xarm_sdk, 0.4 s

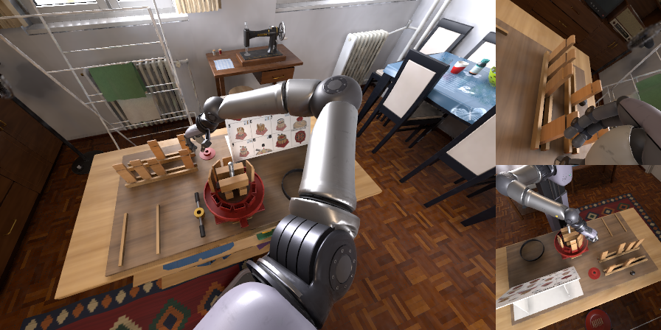R 530 -236 213, -1 -1 -100, 89 45 -1, 18, tips 12 24 104, 20 55 105, 6 55 105, -8 33 55. Base. Head -46 53. Camera 102 -56 684, 42 -43 -80, -72 -70 0
arm.set_servo_cartesian([530.1, -235.8, 213.1, -179.2, 0.0, 116.6])
arm.set_gripper_position(192)
arm.move_thumb(12.3, 24.0, 104.1)
arm.move_index(20.2, 54.5, 105.3)
arm.move_middle(5.8, 55.0, 105.3)
arm.move_ring(-8.0, 33.3, 55.0)
base.move(0.0, 0.0, 0.0)
head.move(-45.7, 53.0)

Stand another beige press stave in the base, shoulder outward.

arm.set_servo_cartesian([632.3, -146.0, 193.9, -180.6, -2.8, 81.1])
arm.set_gripper_position(193)
arm.move_thumb(12.3, 23.7, 104.2)
arm.move_middle(5.8, 55.1, 105.3)
arm.move_ring(-8.0, 32.8, 55.2)
base.move(0.0, 0.2, 0.0)
